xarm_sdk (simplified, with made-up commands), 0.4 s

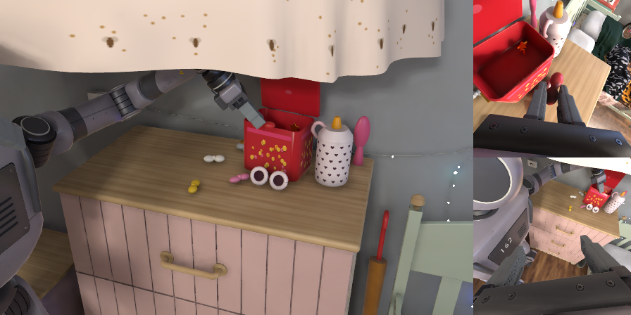R 302 -80 376, -18 79 -59, 85 42 30, 94. L 466 567 188, 60 23 -77, 40 -92 4, 22. Camera 759 -437 615, -29 84 -45, 95 33 0
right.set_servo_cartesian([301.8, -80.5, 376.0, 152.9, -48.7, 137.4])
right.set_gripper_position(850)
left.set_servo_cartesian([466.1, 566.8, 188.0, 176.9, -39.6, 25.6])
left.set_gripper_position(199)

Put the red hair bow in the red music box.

right.set_servo_cartesian([301.8, -80.6, 376.0, 152.9, -48.8, 137.4])
left.set_servo_cartesian([464.1, 613.8, 201.1, 177.6, -37.8, 42.0])
left.set_gripper_position(112)
